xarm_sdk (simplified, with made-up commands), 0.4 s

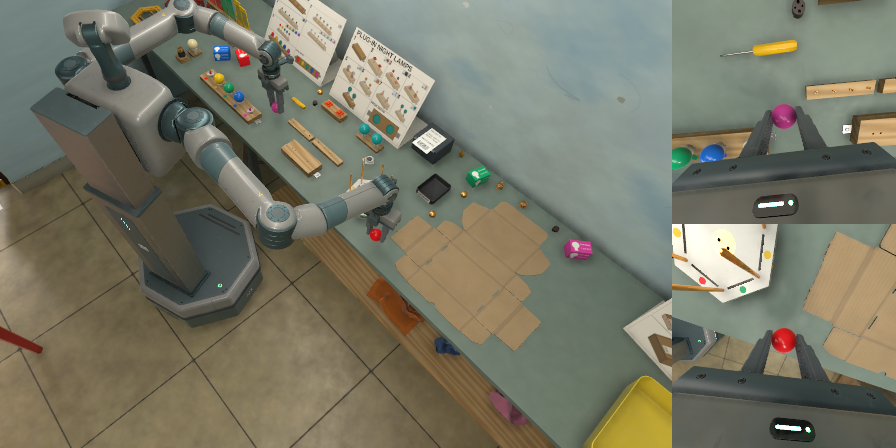R 180 -819 64, 0 0 -100, -13 -99 0, 43. L 531 -196 63, 0 0 -100, -29 -96 0, 42. Base. Camera -550 -1046 1364, 46 24 -85, 48 -88 1
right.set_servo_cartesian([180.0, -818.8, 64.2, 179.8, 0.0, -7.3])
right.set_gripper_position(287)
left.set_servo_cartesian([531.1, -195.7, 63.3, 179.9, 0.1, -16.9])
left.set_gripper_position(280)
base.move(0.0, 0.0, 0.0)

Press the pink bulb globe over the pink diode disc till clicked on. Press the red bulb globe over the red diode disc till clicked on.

right.set_servo_cartesian([180.3, -818.9, 63.9, 179.8, 0.0, -7.3])
right.set_gripper_position(223)
left.set_servo_cartesian([528.4, -188.3, 78.3, 179.9, 0.1, -16.9])
left.set_gripper_position(214)
base.move(0.0, 0.1, 0.0)
